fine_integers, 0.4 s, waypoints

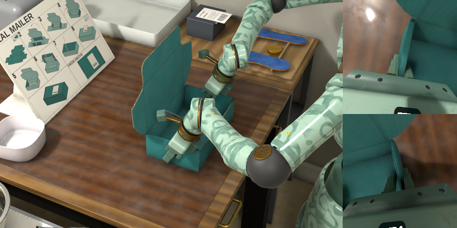R 539 36 43, 43 -5 -90, -13 -99 0, 19. L 565 285 23, 46 -4 -89, -11 -99 -1, 9. Base. Camera 167 1358 1101, 27 -73 -63, -94 -33 -1
53868,3604,4315,30299,-2001,6934,1905,56540,28477,2258,30295,-1661,7457,933,0,0,0

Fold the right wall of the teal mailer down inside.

54291,2909,2479,30053,-1999,7933,905,56693,28425,1562,30173,-1671,7808,694,0,0,0
